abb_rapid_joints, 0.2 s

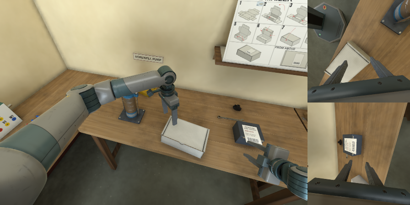R joints 59 79 -104 136 -1 -55 13, 498 -388 116, 73 3 -69, -68 16 -72, 52. L joints 69 16 -76 85 75 -89 8, 624 -8 135, -5 -15 -99, 84 53 -12, 90. Torso joints 780. Base. Camera 136 9 728, 70 10 -71, 15 -99 0
T_ROB_R: MoveAbsJ [59.5,79.3,-103.9,135.9,-1.5,-54.8,12.7], vmax, fine, tool0;
T_ROB_R: g_MoveTo 51.7;
T_ROB_L: MoveAbsJ [68.8,15.6,-75.7,84.5,74.9,-89.2,8.4], vmax, fine, tool0;
T_ROB_L: g_MoveTo 89.9;
Set_torso [780.4];
Set_base [0.0,0.0,0.0];

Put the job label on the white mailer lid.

T_ROB_R: MoveAbsJ [54.7,80.1,-108.2,131.9,-24.3,-58.0,23.2], vmax, fine, tool0;
T_ROB_L: MoveAbsJ [68.7,16.4,-73.0,81.2,75.9,-88.5,14.4], vmax, fine, tool0;
Set_base [0.0,0.1,0.0];
